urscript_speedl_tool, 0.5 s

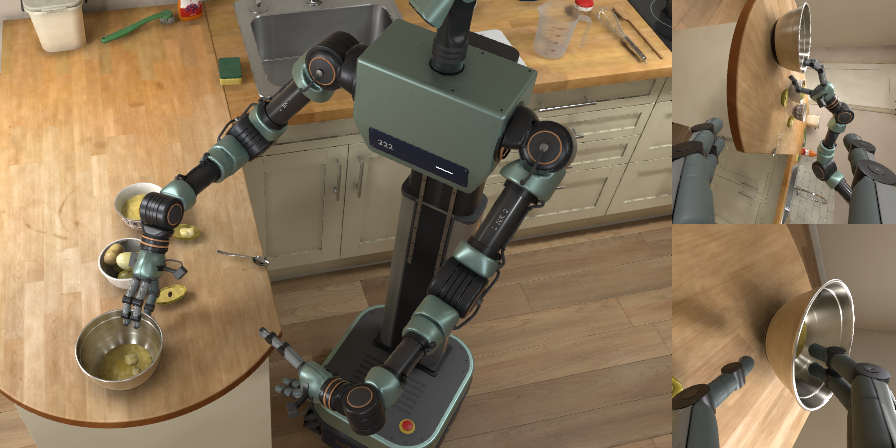R -356 1415 964, -19 72 -67, -20 -70 -69, 59, tips 0 -42 146, 12 35 147, -12 35 147. L -56 1357 828, -71 34 62, -26 -94 22, 126, tips 0 75 145, 12 -74 147, -12 -74 147. Camera 1495, 3 75 66, 100 -5 0

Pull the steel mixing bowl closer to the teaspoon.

speedl(in_tool([-0.001, 0.000, 0.000, 0.00, 0.00, 0.00]), a=5) # right
rq_move(177) # right
set_thumb([0.000, 0.018, 0.000]) # right
set_index([0.000, -0.016, -0.001]) # right
set_middle([0.000, -0.016, -0.001]) # right
speedl(in_tool([-0.001, 0.001, 0.000, 0.00, 0.00, 0.00]), a=5) # left
rq_move(0) # left
set_thumb([0.000, 0.000, 0.000]) # left
set_index([0.000, 0.000, 0.000]) # left
set_middle([0.000, 0.000, 0.000]) # left
